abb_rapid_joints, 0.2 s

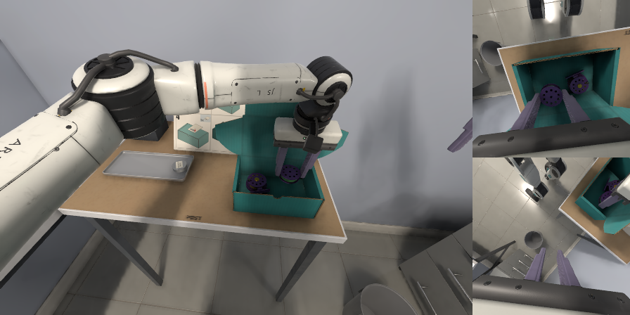R joints 124 55 -101 84 -72 109 -93, 465 -358 236, 0 0 -100, 83 55 0, 30. L joints 101 -5 -96 65 -86 86 -107, 520 -75 81, 17 1 -99, -6 100 0, 56. Torso joints 312. Head 10 41. Camera 153 14 437, 74 13 -66, 17 -99 0
T_ROB_R: MoveAbsJ [124.5,54.8,-101.3,84.0,-71.9,109.1,-93.3], vmax, fine, tool0;
T_ROB_R: g_MoveTo 29.6;
T_ROB_L: MoveAbsJ [101.0,-4.9,-96.1,65.1,-86.4,85.6,-107.0], vmax, fine, tool0;
T_ROB_L: g_MoveTo 56.4;
Set_torso [312.0];
Set_head [9.7,41.4];

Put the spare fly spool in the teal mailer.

T_ROB_L: MoveAbsJ [97.7,-5.1,-98.2,64.7,-88.6,82.4,-106.9], vmax, fine, tool0;
T_ROB_L: g_MoveTo 50.3;
